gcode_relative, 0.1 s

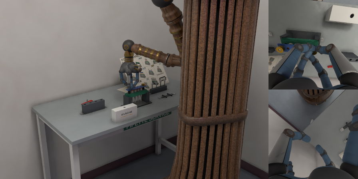R 470 -206 169, 0 -1 -100, 91 42 0, 32, tips 0 -25 163, 146 0 157, 0 26 163, -146 0 157. L 398 359 150, 0 0 -100, -96 29 0, 2, tips 0 17 178, 12 10 175, 13 -4 169, -2 -17 168. Base. Camera -1631 800 909, 91 -21 -35, -23 -97 -1

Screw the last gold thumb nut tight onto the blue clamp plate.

T1 G91 G1 X0.0 Y0.0 Z0.0 A0.0 B0.0 C0.0 S31.9
T2 G91 G1 X0.0 Y0.0 Z0.0 A0.0 B0.1 C-5.5 S0.4
